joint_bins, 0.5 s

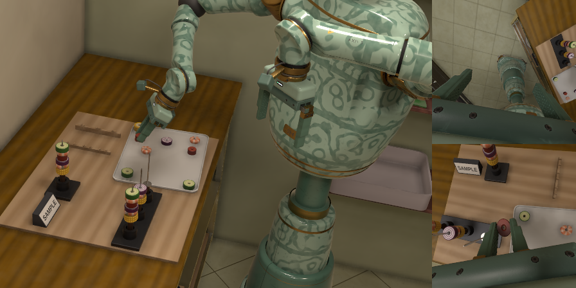R joints 43 67 -84 117 43 -75 -64, 382 -359 202, 46 -19 -87, -40 -91 -1, 22. L joints 128 43 -112 104 151 -107 90, 410 211 560, 0 0 -100, 0 -100 0, 110. Torso joints 600. Base. Camera 1271 1033 1254, -54 -64 -54, -80 58 12

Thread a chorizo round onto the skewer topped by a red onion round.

149 64 139 109 171 56 157 44 128 128 128 128 128 128 128 255 128 128 128 128
